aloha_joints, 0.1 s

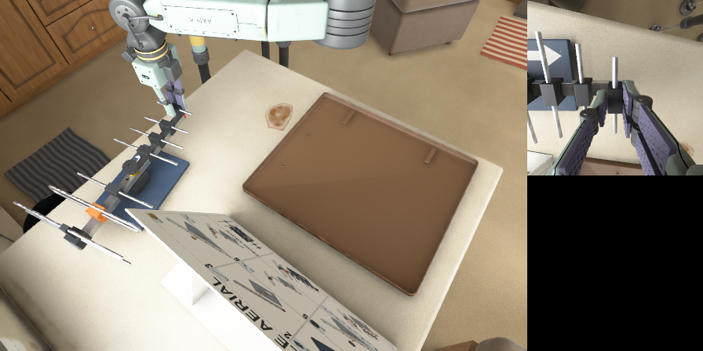R joints -22 98 82 139 79 89 13, 435 -235 105, 0 0 -100, -76 65 0, 17. Torso joints 617. Base. Camera 1043 -150 671, -53 10 -84, 26 97 -4
[-0.383, 1.709, 1.435, 2.422, 1.379, 1.558, 0.233, 0.15, 0.617, 0.000, 0.000, 0.000]

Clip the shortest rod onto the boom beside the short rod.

[-0.381, 1.703, 1.454, 2.426, 1.398, 1.550, 0.231, 0.06, 0.617, 0.000, 0.000, 0.000]
